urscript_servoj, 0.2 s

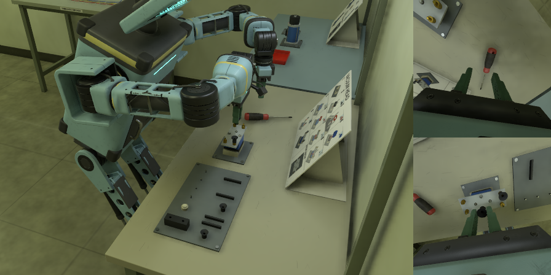R joints 120 8 -92 100 97 -87 92, 402 41 147, -2 2 -100, -1 -100 -2, 21. L joints 118 57 -91 118 95 -92 -93, 431 257 148, -1 0 -100, -42 91 0, 44. Torso joints 439. Base. Camera 694 -1068 856, -28 77 -57, 94 35 1
servoj([2.0893, 0.1433, -1.6048, 1.7472, 1.7011, -1.5180, 1.6108]) # right
rq_move(206) # right
servoj([2.0625, 0.9888, -1.5819, 2.0678, 1.6517, -1.6083, -1.6294]) # left
rq_move(153) # left
set_torso([0.439])
set_base([0.000, 0.000, 0.0000])

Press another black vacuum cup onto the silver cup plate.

servoj([2.0649, 0.0080, -1.6077, 1.5855, 1.6768, -1.5119, 1.5844]) # right
rq_move(254) # right
set_base([0.000, 0.000, -0.0002])
